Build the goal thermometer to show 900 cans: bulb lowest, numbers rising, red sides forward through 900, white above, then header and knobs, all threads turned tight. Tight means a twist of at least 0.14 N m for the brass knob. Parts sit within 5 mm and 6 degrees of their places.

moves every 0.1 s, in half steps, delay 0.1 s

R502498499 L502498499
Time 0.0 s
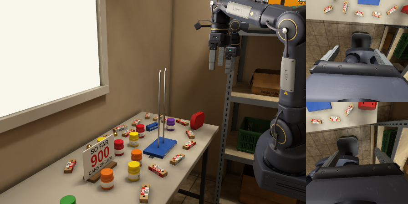C517 R601557574500600500549500587110e676499553 L562538493500600500549500587110e599497426

R502494499 L502494499
R502480499e500482500 L501480497e500482500
R503462496e500464500 L503462496e501464497
R503450496e500454500 L504450498e500454500
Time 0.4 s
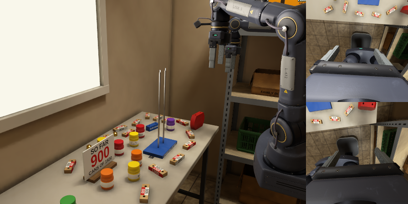C517 R601554574500600500549500587110e676498553 L562535493500600500549500587110e599496427

R501446497e500456500 L504446498e499454503
R502450499e500456500 L502452499e499456503
R502458499e500456500 L501458497e500456500
R502470499e500458500 L501470497e501458497
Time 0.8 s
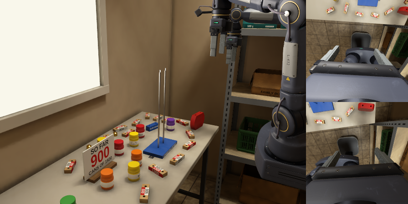C517 R601543574500600500549500587110e676488553 L562525493500600500549500587110e599487427

R502484499e500474500 L504484498e501474497
L504496498
hold
hold
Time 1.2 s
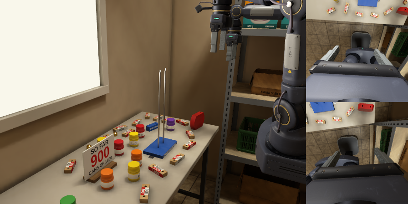C517 R601541574500600500549500587110e676483553 L562522493500600500549500587110e599481426

hold
R495508503500500500497 L496510500500500500497
R486524507 L487524500
R472544516501500502500 L474546501501500502500
R459558522502500504500 L465564501
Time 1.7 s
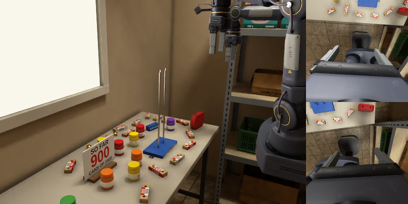C517 R599543575500600500549500587110e674483554 L560524493500600500549500587110e598481427

R448576530503500505500 L453586505502500504500
R435594536503500505500 L443604506503500505500
R432598539503500507500 L438610506503500505500
R429604541505500506500 L436616506503500505500
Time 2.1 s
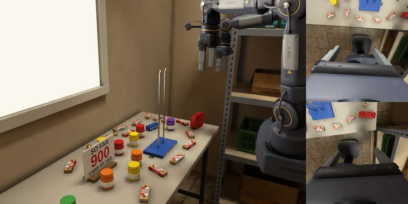C517 R588559581498600501549500587107e662484557 L551542494498600501549500587107e596481429

R429604541506500508500 L436616506505500506500
R427604542504500509500 L436616506505500506500
R430598539503500507500 L436614506503500507500
R435594536503500507500 L437614508503500507500
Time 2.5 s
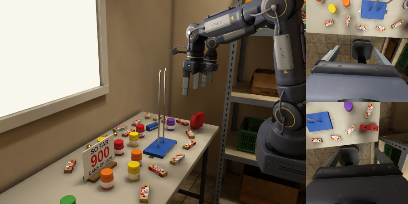C517 R573581590493600504549500587107e643489563 L537567496495600503549500587107e589483438

R444580532503500507500 L437610508
R457562525 L443604506503500505500
R470542517 L451588504503500505500
R482524509 L462568505
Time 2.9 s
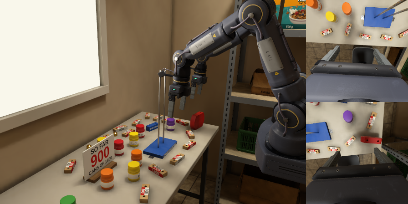C517 R561599597490599506549500587107e628499568 L523591498491600505549500587107e576489450

R493510503 L475546503
L487526500
L496508500
hold
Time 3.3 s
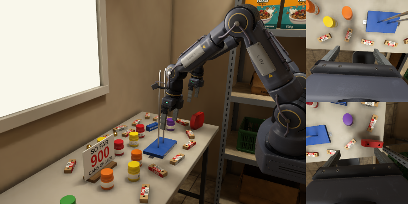C517 R558603598490599506549500587107e625502569 L517602498490599505549500587107e570494455

hold
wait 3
R503496496 L503498496
hold
hold
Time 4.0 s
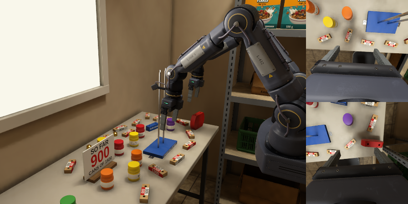C517 R558602598489599506549500587107e625502569 L517602498490599506549500587107e569495455

L502498499
hold
B501500500
B508501501
B521504502
B536507504
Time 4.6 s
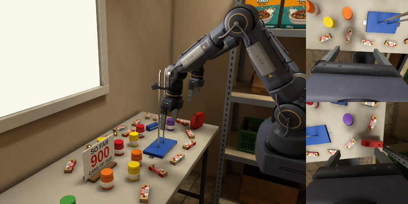C517 R558602598489599506549500587107e624501570 L517602499490599506549500587107e568495456

B548509505
B554510506
B553510506
R505494497 B550509506
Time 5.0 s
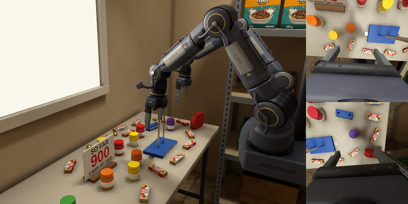C517 R537603603490599506547500588107e605502575 L498603503490599505548500588107e551495461

B541507505
B527505503
B512502501
L507494497501500502500
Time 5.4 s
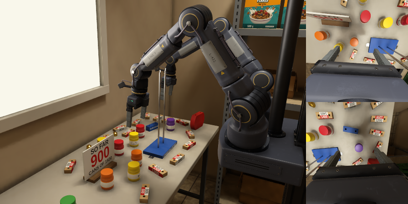C517 R518603607490599505546500589107e587501580 L480603506490599505546500589107e535494464

hold
hold
hold
L498502501
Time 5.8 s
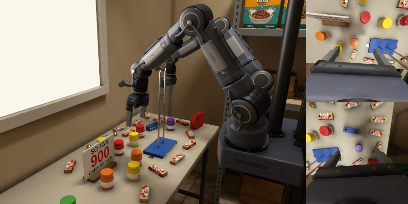C517 R519602607489599506546500589107e587501580 L481602506489599505546500589107e534494465

hold
hold
R515502493500500500460
R527508486499498498460
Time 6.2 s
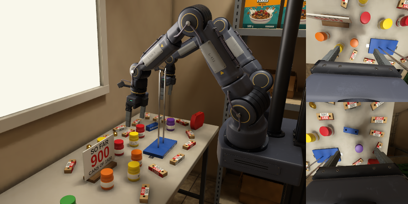C517 R519602607489599505546500589107e587501580 L480602506489599505546500589107e534494465

R545514478497486493460
R556520473493470484460
R560522473492454473468
R557520476491442465500
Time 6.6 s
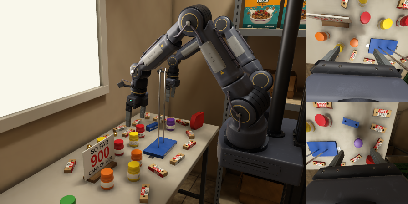C517 R527605603495600502536500593076e589500581 L480602506489599505546500589107e534494465

R556518479495436460500
R554518484499436459500
R553520487504436461500
R552522490509436461500
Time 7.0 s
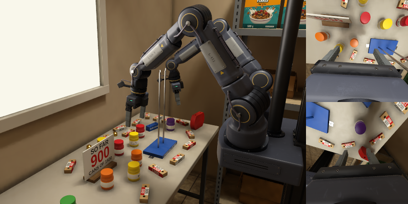C517 R538610599522598502492500600058e585503582 L480602507489599505546500589107e534494465

R552524494515436460500
R548524498518438463500
R545526502522436466500
R540530506524440471500
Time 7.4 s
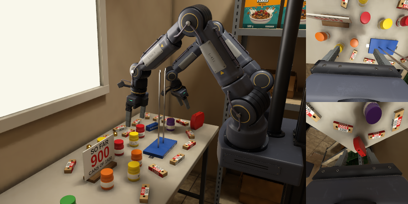C517 R549615598542587527447500585058e577506576 L480602506489599505546500589107e534494465

R539540509518456481500
R540550511510474489500
R529544511
R517532508502498499500
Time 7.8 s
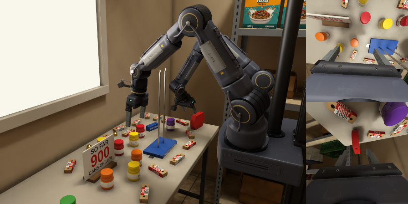C517 R557624600542575551422501563058e569510569 L480602506489599505546500589107e534494465

R509516505
hold
hold
R507510506
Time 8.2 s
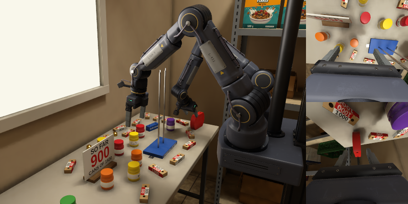C517 R559628601542574552422500562058e567513570 L480602506489599505546500589107e534494465

R513522514
R521532521
R523538527
R526542528
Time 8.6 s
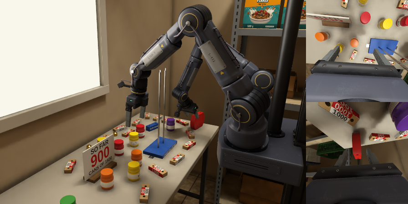C517 R561632604542574552422500562058e565516571 L480602506489599505546500589107e534494465

R526540528501500502500
R521532523
R514522516
R508510507
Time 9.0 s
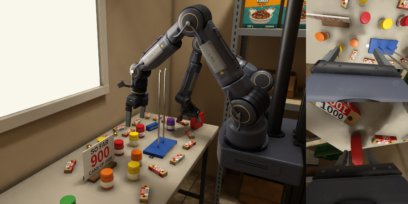C517 R566641610542574552422500562058e563522574 L480602506489599505546500589107e534494465

hold
R502498499
R499498498500500500464
hold
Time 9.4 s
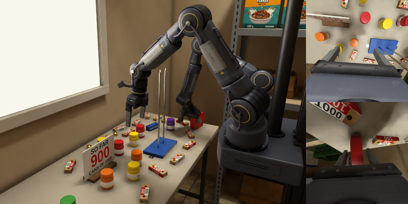C517 R567642611542574552422500562058e563523575 L480602506489599505546500589107e534494465

hold
hold
hold
hold
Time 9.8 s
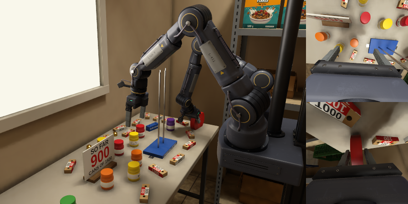C517 R567642611542574552422500562038e563523575 L480602506489599505546500589107e534494465

hold
hold
hold
hold
R503500501500500500490
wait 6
R502486499
R502470499
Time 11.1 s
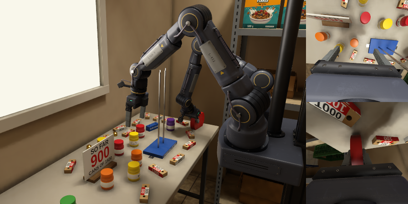C517 R567642611542574552422500562030e563523575 L480602506489599505546500589107e534494465

R500446496
R499424492500504500500
R497402484500518500500
R496390477502538499500
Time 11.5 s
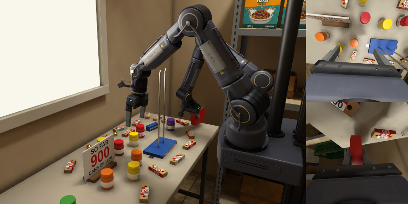C517 R567632610542575552422500563030e568514574 L480602506489599505546500589107e534494465

R495392469502558499500
R495402465500570500500
R491406460500578500500
R489406457499580498500
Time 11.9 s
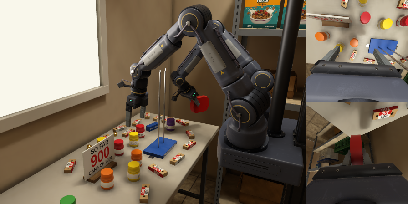C517 R565610604558575533451499587030e578504574 L480602506489599505546500589107e534494465

R487412456499578498500
R484412455500578500500
R480412452500578500500
R480412450499578498500
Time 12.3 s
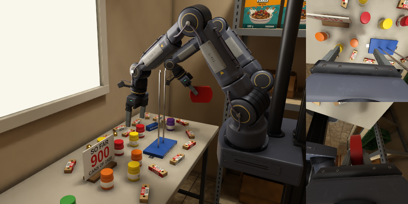C517 R562591595566575495507500600030e583501575 L480602506489599505546500589107e534494465

R477414449499578498500
R473414449500580500500
R471416450500580500500
R468414449499580498500
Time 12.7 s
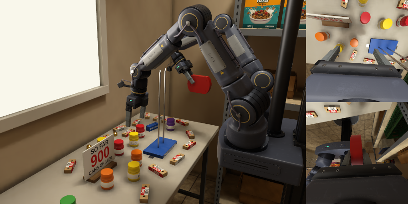C517 R557573585553575460560500580030e589496574 L480602506489599505546500589107e534494465

R465416448499580498500
R463418447500580500500
R462422445500578500500
R459424444500578500500
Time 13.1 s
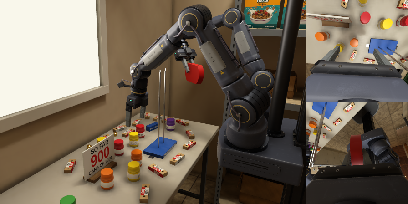C517 R549555574523575438594500534030e601489571 L480602506489599505546500589107e534494465

R456426441498578501500
R453430440498576501500
R449434431498568501500
R448442423500552500500
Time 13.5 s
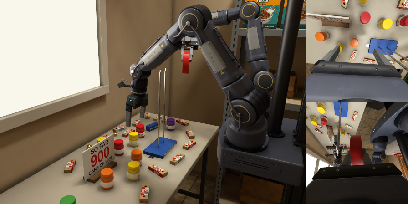C517 R540540562485574435598500478030e618483566 L480602506489599505546500589107e534495465

R451458421500532500500
R461478432
R472492451
R484496470
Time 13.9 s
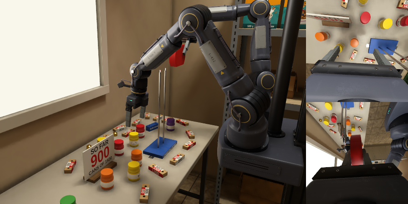C517 R530531546469575441589500454030e624481562 L480602506489599505546500589107e534495465

R495498485
hold
hold
hold
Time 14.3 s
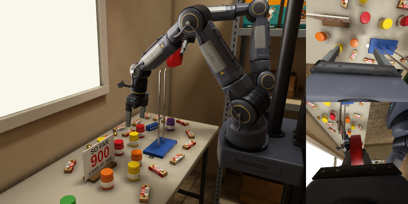C517 R527531542469574441589500454030e622481562 L480602506489599505546500589107e534495465

hold
R490498507
R474498516
R458500523
R451502527498500501500
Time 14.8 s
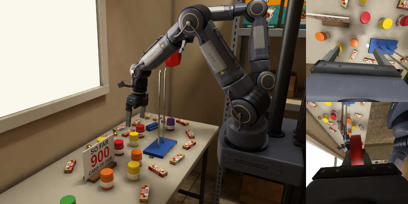C517 R525531544469574441589500454030e619482561 L480602506489599505546500589107e534495465

R454508525
R467512519
R483518510
R495522502
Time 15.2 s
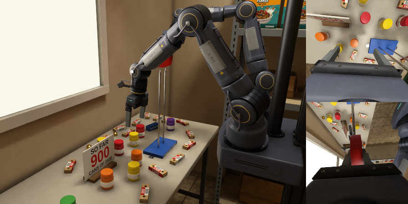C517 R515533549469574440589500454030e608484562 L480602506489599505546500589107e534494465

R502524499
R504520498
R504516498
R502512499
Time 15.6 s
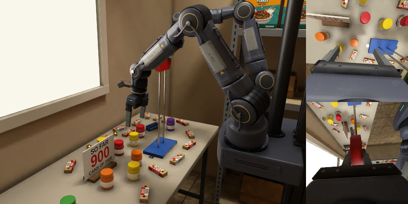C517 R514538550469574440589500454030e607484562 L480602506489599505546500589107e534494465

R502508499
R502506499
hold
hold
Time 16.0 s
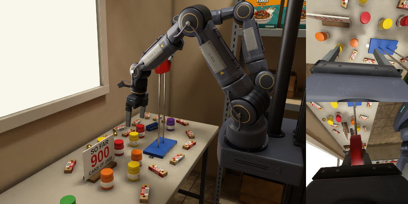C517 R514540550469574440589500454030e606484562 L480602506489599505546500589107e534494465

hold
R504506498
R504516498
R502526499
R502536499
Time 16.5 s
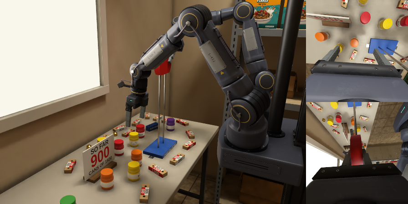C517 R514542550469574440589500454030e606484562 L480602506489599505546500589107e534494465

R502546499
R504556500
R503562501
R502564499
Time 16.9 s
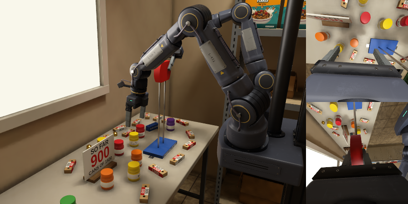C517 R514552550469574440589500454030e604485563 L480602506489599505546500589107e534494465

R502566499
R504566498
R504566498
R503564501e467514504
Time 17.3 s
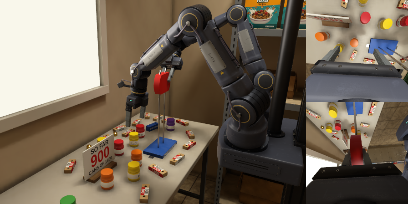C517 R514567550469574440589500454030e599487565 L480602506489599505546500589107e534494465

R502564499
R502566499
R502566499
R502564499
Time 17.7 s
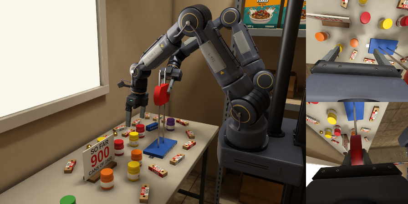C517 R514581550469574440589500454030e592491566 L480602506489599505546500589107e534494465

R502566499
R503564501
R502564499
R502564499
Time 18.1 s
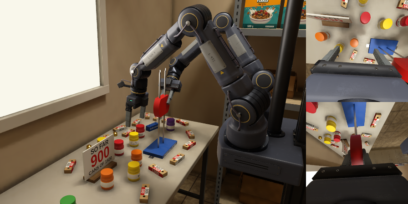C517 R514596550469574440589500454030e585496569 L480602506489599505546500589107e534494465

R502566499
R502566499
R503566501
R503566501
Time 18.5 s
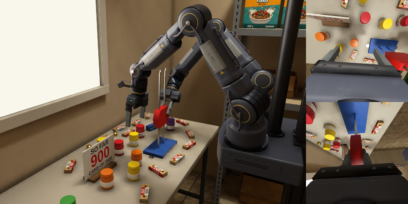C517 R514610550469574440589500454030e578504573 L480602506489599505546500589107e534494465

R502564499
R502562499
R502560499
R502558499e473546512
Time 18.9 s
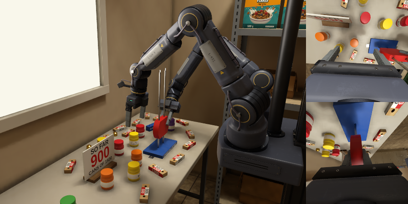C517 R514624550469574440589500454030e571513578 L480602506489599505546500589107e534494465

R502546499
R503536501
R502526499
R502518499500500500528
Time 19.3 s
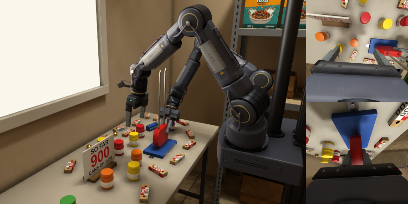C517 R514635550469574440589500454030e567522581 L480602506489599505546500589107e534494465

R502508499
hold
hold
hold
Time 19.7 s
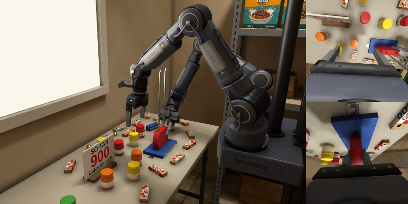C517 R514638550469574440589500454030e566524581 L480602506489599505546500589107e534494465

hold
hold
hold
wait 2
R505488506
